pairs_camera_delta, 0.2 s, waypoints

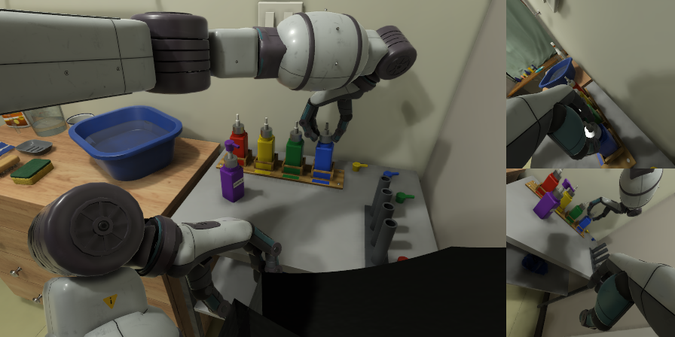R -11 186 429, 37 85 38, 68 -52 52, 50, tips 22 23 154, 30 93 155, 6 93 154. L 199 -95 782, 4 83 56, 91 20 -37, 34, tips 21 -30 153, 30 -85 154, 5 -85 154. Base. Camera 1306, -2 -82 -57

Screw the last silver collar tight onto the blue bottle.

R: position x=-1 y=+0 z=+0 rotation rx=+0.0 ry=+0.0 rz=+0.0 grip=+1 thumb thumb_x=+0 thumb_y=+0 thumb_z=+0 index index_x=+0 index_y=-1 index_z=+0 middle middle_x=+0 middle_y=+0 middle_z=+0 | L: position x=+0 y=+2 z=-1 rotation rx=-0.4 ry=-6.6 rz=-3.7 grip=-1 thumb thumb_x=+0 thumb_y=-1 thumb_z=+0 index index_x=+0 index_y=+0 index_z=+0 middle middle_x=+0 middle_y=-1 middle_z=+0 | base forward=+0 left=+0 turn_left=+0.0
